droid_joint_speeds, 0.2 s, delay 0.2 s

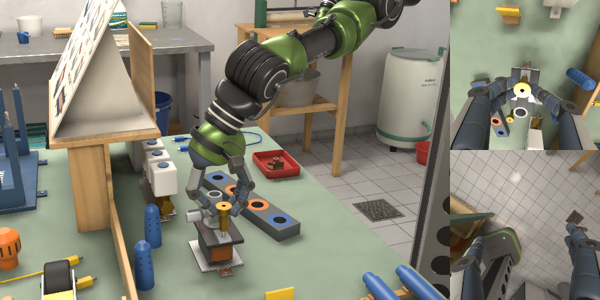R joints 55 -7 100 37 -111 53, 327 -442 172, 16 -6 -99, -24 -97 3, 126, tips 0 -75 146, 12 74 147, -12 74 147. L joints 64 16 67 22 -54 143, 338 673 131, -4 -7 -100, 82 57 -8, 16, tips 0 15 145, 12 -18 147, -12 -19 146. Torso joints 845. Base. Camera 121 1376 548, 27 -88 -39, -96 -29 1

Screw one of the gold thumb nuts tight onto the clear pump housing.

[-0.01, 0.00, 0.00, 0.00, 0.00, 0.01, 0.00, 0.000, 0.000, 0.000, 0.000, 0.000, 0.000, 0.000, 0.000, 0.000, 0.00, 0.01, -0.05, 0.01, 0.04, -0.02, 0.99, 0.000, 0.000, 0.000, 0.000, 0.000, 0.000, 0.000, 0.000, 0.000, 0.000, 0.000, 0.000, 0.00]
